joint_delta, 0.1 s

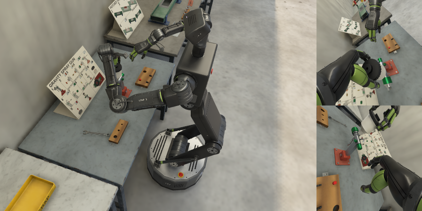R joints 54 73 -64 130 53 -42 11, 442 -208 979, 33 -1 -94, 63 75 21, 69, tips 15 5 124, 24 90 125, 6 88 125, -10 40 66, -22 39 60. L joints 69 22 -47 92 80 -90 -22, 491 28 1073, 4 3 -100, -16 99 3, 86, tips 18 3 125, 24 -97 126, 6 -97 125, -10 -42 59, -22 -40 54. Torso joints 454. Base. Camera -47 1006 2042, 16 -62 -77, -95 -31 6

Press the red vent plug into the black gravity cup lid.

R487488491488501495504493t500504500i500496500m500496500r500500500l500500500 L504499502501503496503502t498501500i500499500m500500500r500501505l501500502 B500500500
